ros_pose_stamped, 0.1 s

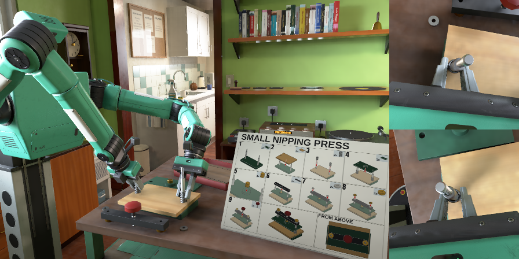R 448 58 62, 0 57 -82, 100 2 1, 22. L 638 65 61, 1 -57 -82, -100 -1 0, 22. Base. Camera 1148 -758 483, -48 85 -21, 88 48 -3
right_pose: {position: {x: 0.4479, y: 0.0581, z: 0.0623}, orientation: {x: -0.669, y: -0.680, z: -0.213, w: 0.211}}
right_gripper: {position: 0.0219}
left_pose: {position: {x: 0.6380, y: 0.0646, z: 0.0613}, orientation: {x: 0.680, y: -0.670, z: 0.211, w: 0.209}}
left_gripper: {position: 0.0219}
base: {forward: 0.0000, left: 0.0000, turn_left: 0.000}

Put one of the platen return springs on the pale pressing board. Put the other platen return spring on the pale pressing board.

right_pose: {position: {x: 0.4479, y: 0.0582, z: 0.0624}, orientation: {x: -0.668, y: -0.681, z: -0.213, w: 0.211}}
right_gripper: {position: 0.0419}
left_pose: {position: {x: 0.6381, y: 0.0647, z: 0.0609}, orientation: {x: 0.680, y: -0.670, z: 0.211, w: 0.209}}
left_gripper: {position: 0.0419}
base: {forward: -0.0002, left: -0.0001, turn_left: 0.000}
